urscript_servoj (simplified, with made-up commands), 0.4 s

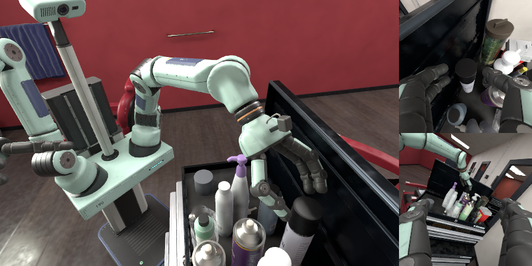R joints 55 -35 6 136 49 98 -80, 396 -265 1387, 80 60 -7, 57 -71 41, 152, tips 0 -92 177, 15 90 178, -15 90 178. L joints -44 52 -59 49 17 57 60, 871 52 1321, 73 -15 -67, -21 -98 -1, 74, tips 0 49 176, 15 -48 178, -15 -48 178. Torso joints 535. Camera 926 -263 1682, -58 57 -58, 73 68 -7
right: servoj([0.9539, -0.6189, 0.1052, 2.3823, 0.8527, 1.7181, -1.3971])
right: rq_move(0)
right: set_thumb([0.000, -0.092, 0.177])
right: set_index([0.015, 0.090, 0.178])
right: set_middle([-0.015, 0.090, 0.178])
left: servoj([-0.7599, 0.9016, -1.0228, 0.8552, 0.3028, 1.0009, 1.0464])
left: rq_move(131)
left: set_thumb([0.000, 0.049, 0.176])
left: set_index([0.015, -0.048, 0.178])
left: set_middle([-0.015, -0.048, 0.178])
set_torso([0.535])

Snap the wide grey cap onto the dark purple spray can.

right: servoj([0.9542, -0.6199, 0.1059, 2.3817, 0.8529, 1.7181, -1.3957])
left: servoj([-0.9811, 0.7463, -1.1481, 1.1128, 0.2607, 0.9770, 1.0299])
left: rq_move(105)
left: set_thumb([0.000, 0.056, 0.176])
left: set_index([0.015, -0.056, 0.178])
left: set_middle([-0.015, -0.055, 0.178])
